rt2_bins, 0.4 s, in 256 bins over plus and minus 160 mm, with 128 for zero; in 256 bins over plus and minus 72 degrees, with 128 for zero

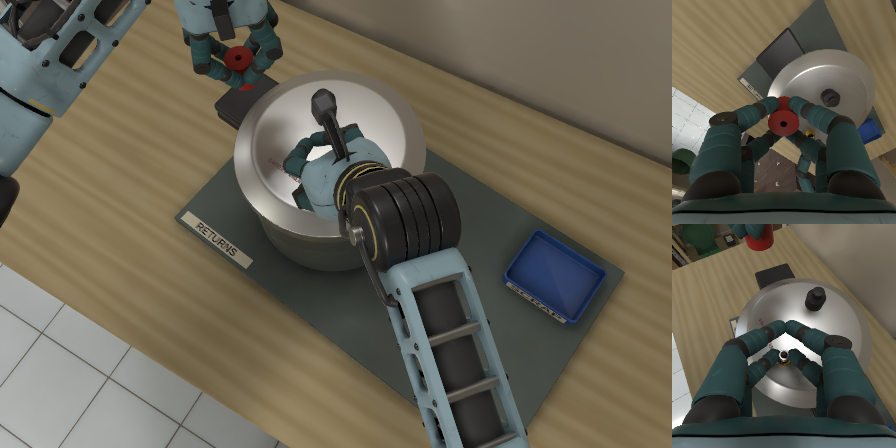R 602 148 232, 37 64 -67, 87 -49 0, 0, tips 19 -5 131, 19 8 131, -19 11 131, -19 -12 131. L 635 263 289, 0 0 -100, 68 -73 0, 8, tips 19 12 130, 19 -13 130, -19 -6 131, -19 8 129. Base. Camera 344 -61 807, 32 24 -92, 52 -86 -5

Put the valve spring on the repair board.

0 122 115 164 128 128 126 254 128 128 128 128 128 128 128 128 128 128 128 128 128 128 128 128 128 128 255 128 129 129 129 128 127 128 129 128 128 128 128 128 128 128
